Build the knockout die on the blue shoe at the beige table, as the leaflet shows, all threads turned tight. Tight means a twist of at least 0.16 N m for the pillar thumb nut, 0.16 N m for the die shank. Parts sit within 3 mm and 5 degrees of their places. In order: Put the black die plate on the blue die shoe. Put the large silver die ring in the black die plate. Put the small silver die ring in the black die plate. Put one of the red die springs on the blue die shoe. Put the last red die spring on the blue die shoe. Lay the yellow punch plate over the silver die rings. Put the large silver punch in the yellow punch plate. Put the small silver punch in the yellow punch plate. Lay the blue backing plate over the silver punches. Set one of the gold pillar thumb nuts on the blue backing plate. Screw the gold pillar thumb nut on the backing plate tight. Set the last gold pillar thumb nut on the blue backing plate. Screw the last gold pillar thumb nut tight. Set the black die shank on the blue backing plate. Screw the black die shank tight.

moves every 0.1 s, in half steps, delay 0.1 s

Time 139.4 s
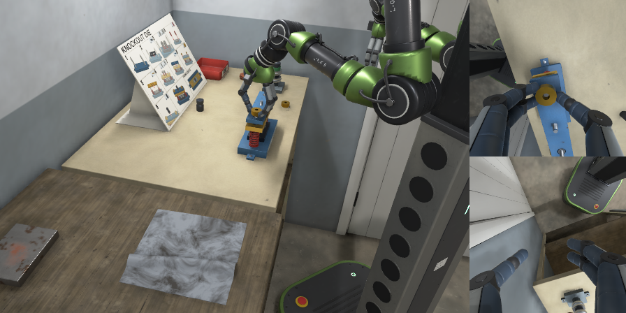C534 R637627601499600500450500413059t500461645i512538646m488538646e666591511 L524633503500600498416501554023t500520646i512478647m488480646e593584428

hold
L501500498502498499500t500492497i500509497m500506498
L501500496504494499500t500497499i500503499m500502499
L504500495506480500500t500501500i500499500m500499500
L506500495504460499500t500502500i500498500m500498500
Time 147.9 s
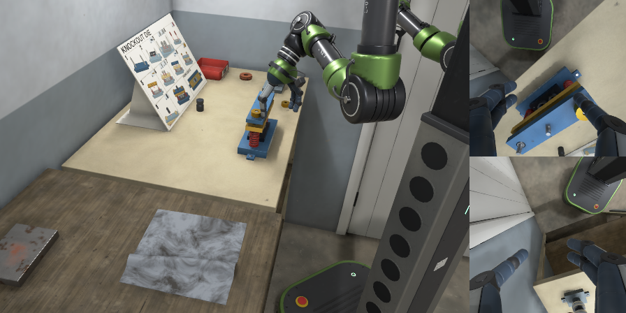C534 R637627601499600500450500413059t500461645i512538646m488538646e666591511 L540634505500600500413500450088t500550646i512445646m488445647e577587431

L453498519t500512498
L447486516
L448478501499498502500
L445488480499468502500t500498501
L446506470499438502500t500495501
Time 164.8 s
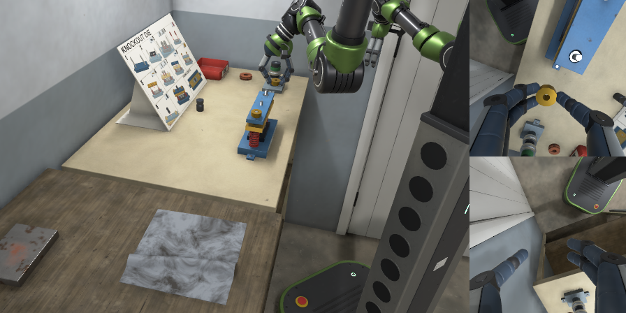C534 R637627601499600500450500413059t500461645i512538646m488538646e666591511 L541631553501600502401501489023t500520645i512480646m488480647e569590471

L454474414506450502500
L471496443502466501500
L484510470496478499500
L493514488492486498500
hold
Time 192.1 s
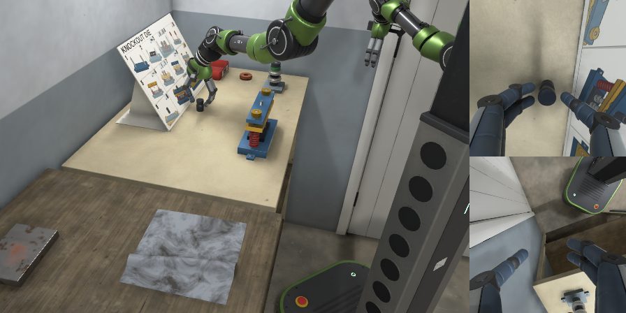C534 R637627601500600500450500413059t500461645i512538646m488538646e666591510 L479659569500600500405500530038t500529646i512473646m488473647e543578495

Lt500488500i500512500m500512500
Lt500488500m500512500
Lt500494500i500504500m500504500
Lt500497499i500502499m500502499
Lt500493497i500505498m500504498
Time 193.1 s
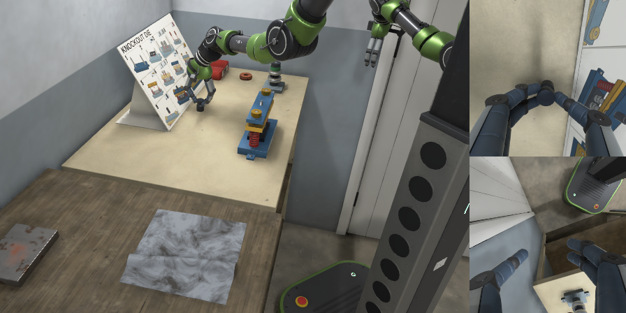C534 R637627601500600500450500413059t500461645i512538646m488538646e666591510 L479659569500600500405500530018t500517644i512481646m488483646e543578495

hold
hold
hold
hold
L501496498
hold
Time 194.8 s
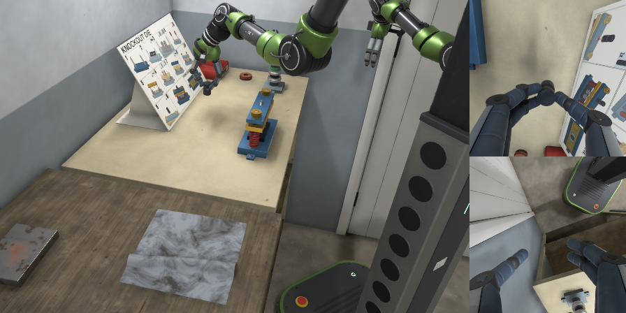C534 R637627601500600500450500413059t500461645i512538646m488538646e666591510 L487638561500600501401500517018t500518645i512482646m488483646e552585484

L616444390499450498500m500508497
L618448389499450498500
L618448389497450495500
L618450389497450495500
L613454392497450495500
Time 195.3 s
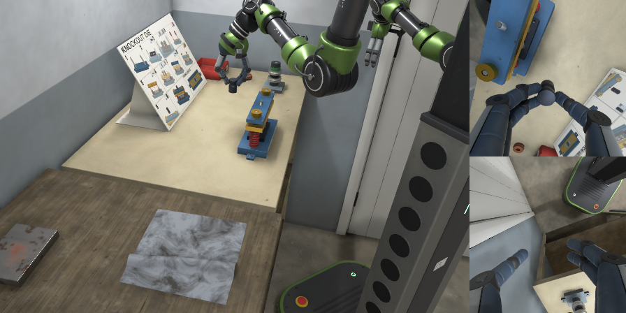C534 R637627601500600500450500413059t500461645i512538646m488538646e666591510 L509626540501600502401501485018t500518645i512482646m488483646e565590467

L601468405501458498500
L582482420504470501500
L553500447500480500500
L529514471497486497500
L512516489495490494500
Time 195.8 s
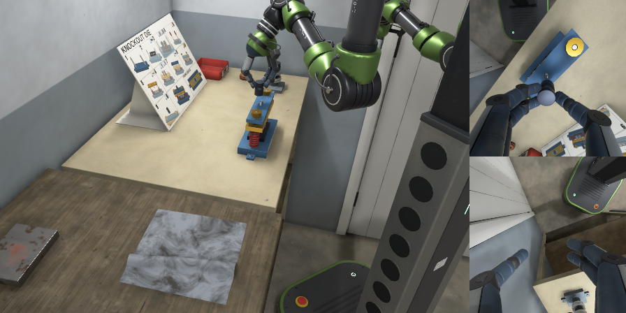C534 R637627601500600500450500413059t500461645i512538646m488538646e666591511 L528621523501600504408502460018t500518645i512482646m488483646e572591451

hold
hold
hold
L501498496498500499500
hold
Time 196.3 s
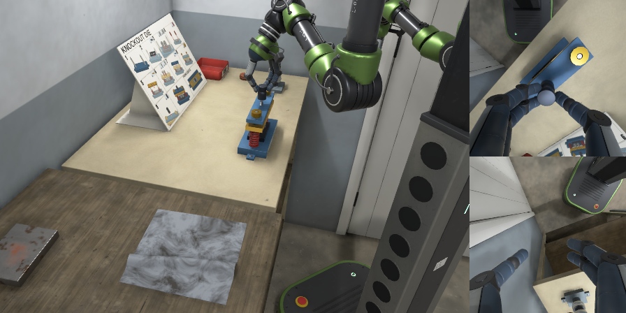C534 R637627601500600500450500413059t500461645i512538646m488538646e666591511 L529623522503600502410504456018t500518645i512482646m488483646e572591451

hold
hold
L501502496503500503500
L502504494505500506500
L504508495
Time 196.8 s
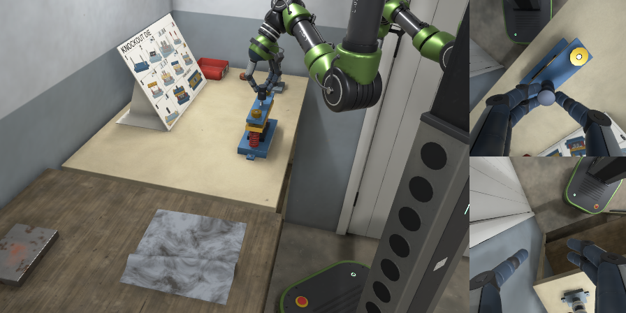C534 R637627601500600500450500413059t500461645i512538646m488538646e666591511 L529623522503600502410503456018t500518645i512482646m488483646e572591451

L503510497503500505500
L501512498
L501514498
L501514498
L501512498
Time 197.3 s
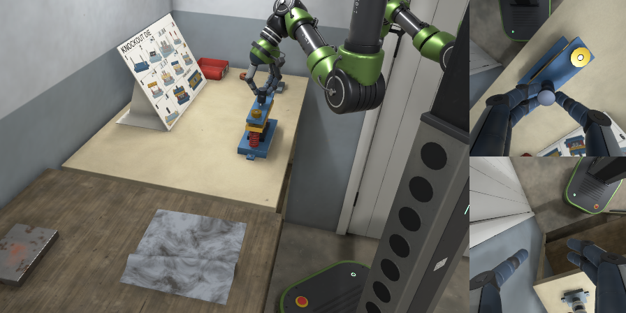C534 R637627601500600500450500413059t500461645i512538646m488538646e666591511 L529626521500600503410502456018t500518645i512482646m488483646e573590449

L501508498
hold
hold
hold
hold
L501500498500536500500
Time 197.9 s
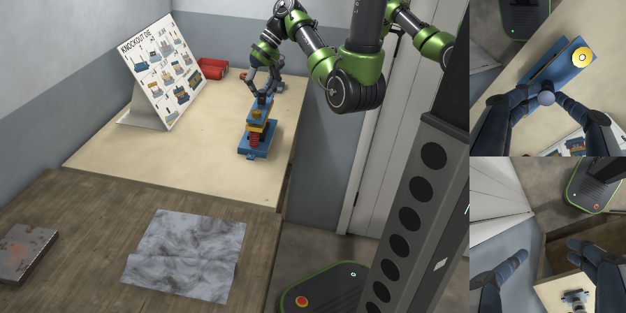C534 R637627601500600500450500413059t500461645i512538646m488538646e666591511 L529627521500600503410502456018t500518645i512482646m488483646e573590448

L500502500500572500500
L500502500500602500500i500510496
L500502500502614501500
L500500500502618501500
L500500500502620501500
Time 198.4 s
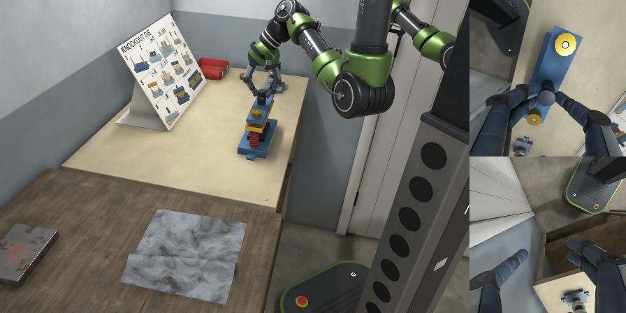C534 R637627601500600500450500413059t500461645i512538646m488538646e666591511 L529627522503600502400503506018t500518645i512482646m488484646e576590442

L500500500502620501500
L500500500503616503500
L500500500503586503500
hold
hold
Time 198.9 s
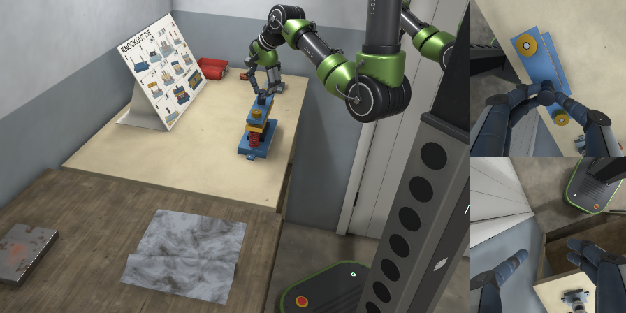C534 R637627601500600500450500413059t500461645i512538646m488538646e666591511 L529627522503600500429502571018t500518645i512482646m488483646e582588436

hold
hold
hold
L501498498
hold
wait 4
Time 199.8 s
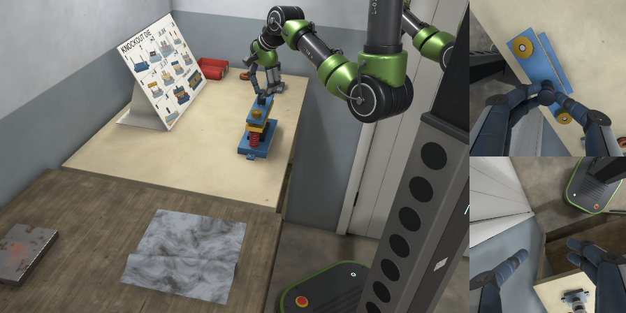C534 R637627601500600500450500413059t500461645i512538646m488538646e666591511 L529627522503600501433501574018t500518645i512482646m488483646e582588436

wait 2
Lt500491497i500509497
L501500498499498504500t500496499i500504499m500504499
L501502498498494506500t500501500i500499500m500499500
L503502497498478506500t500502500i500498500m500498500
L504502495499458504500t500503500i500497500m500497500
L510500493499434502500t500504500i500496500m500496500
L515498492500414500500t500509500i500491500m500491500
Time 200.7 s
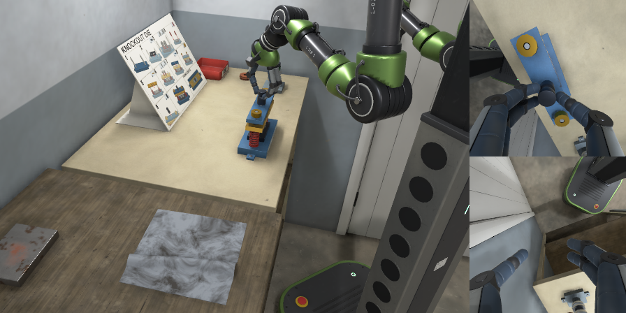C534 R637627601500600500450500413059t500461645i512538646m488538646e666591511 L529627522500600500424500565024t500521645i512479646m488481646e581588435

L523496494500400500500t500519499i500484500m500483500
L527496500500394500500t500529498i500477500m500477500
L529496507500396500500t500530499i500473500m500473500
L529496515499402502500t500520500i500479500m500478500
L527496516499418502500t500508501
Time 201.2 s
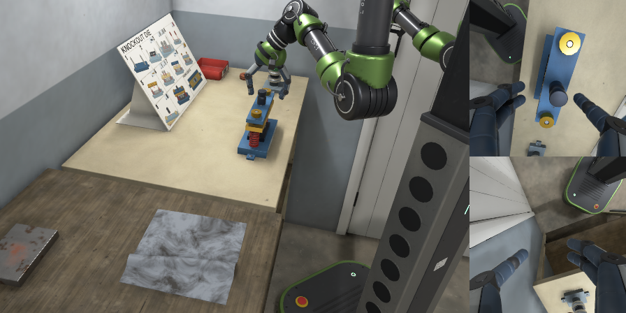C534 R637627601500600500450500413059t500461645i512538646m488538646e666591511 L534627521501600500400501505082t500553645i512453647m488454647e576589439

L527496516500438500500
L529496515500462500500
L533496514
L529498521
L523498530
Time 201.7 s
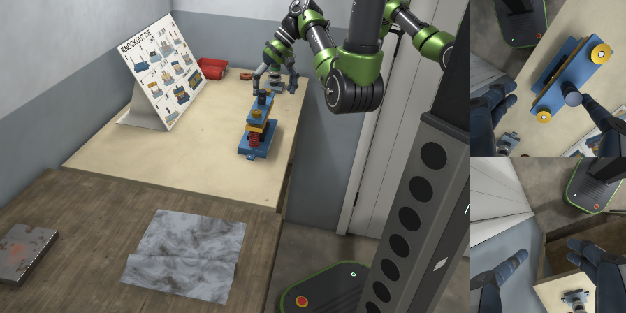C534 R637627601500600500450500413059t500461645i512538646m488538646e666591511 L539627525500600500404500471098t500560645i512445647m488445647e572590447

L523498536t500494501
L528498533t500491501
L532498520t500489502
L533500501t500488502
L527500481t500489502
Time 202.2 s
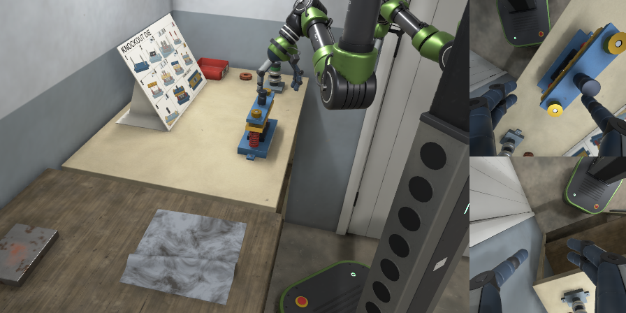C534 R636627601500600500450500413059t500461645i512538646m488538646e666591511 L543626531500600500404500471097t500559645i512445647m488445647e571591452

L516500467
L504500457t500497500
L495500455t500501500
L486502456t500505499
L478502462t500509499
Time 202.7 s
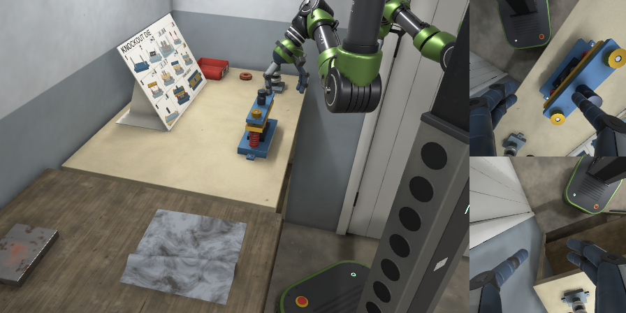C534 R637627601499600500450500413059t500461645i512538646m488538646e666591511 L546626525500600500404500471083t500546646i512445646m488445647e571590447

L471502477t500512499
L468502495t500515499
L473500515t500516498
L480500532t500515498
L489500545t500512498
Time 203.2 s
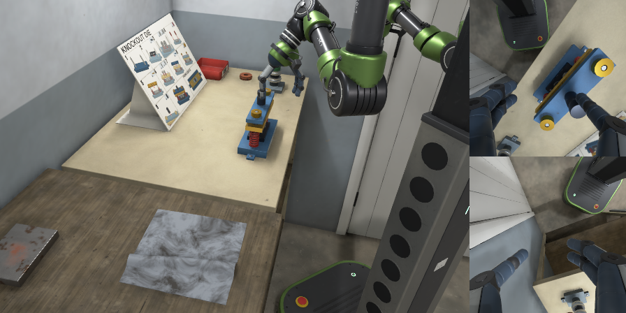C534 R637627600499600500450500413059t500461645i512538646m488538646e666591511 L542627521500600500405500469094t500556646i512445646m488445647e572590444

L500500550
L514498546t500499500
L523498536500502500500t500494501
L528498519t500491502
L528498498t500490502
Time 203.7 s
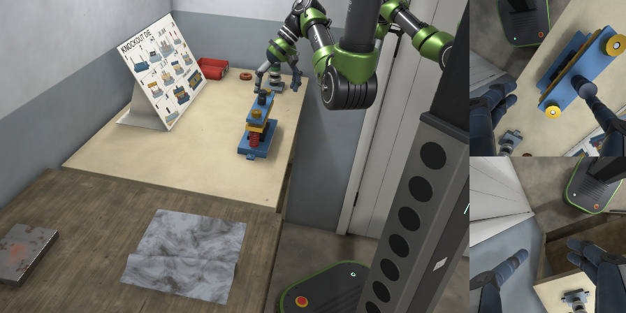C534 R636627601500600500450500413059t500461645i512538646m488538646e666591511 L542627530500600500405500470105t500567643i512445646m488445647e571591451

L522500481t500489502
L516500465t500488502
L510502453t500490501
L502502442
L490504441t500501500
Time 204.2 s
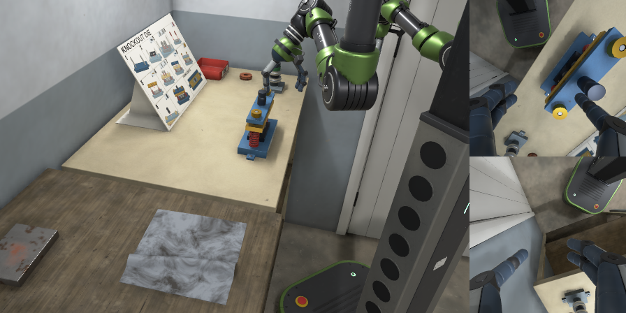C534 R637628602499600500450499413059t500461645i512538646m488538646e666591510 L546627528500600500404500472087t500549646i512445646m488445647e571590449

L478502454t500506500
L469502476t500509500
L469502499t500511499
L475502520t500510499
L484500533t500509499
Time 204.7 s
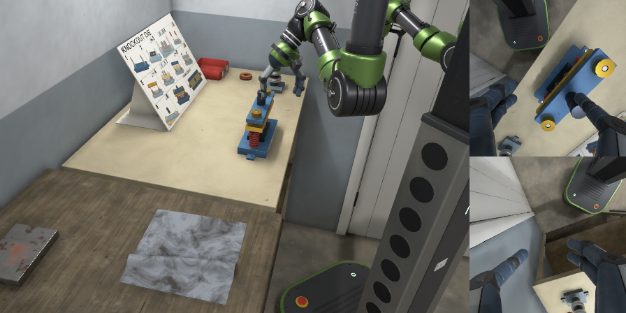C534 R637627600500600500450500413059t500461645i512538646m488538646e666591511 L542627521500600500405500470090t500553646i512445646m488445647e572590443

L493500544t500507499
L502498549t500501500
L514498546t500496501
L523498536t500492502
L530498519t500489502
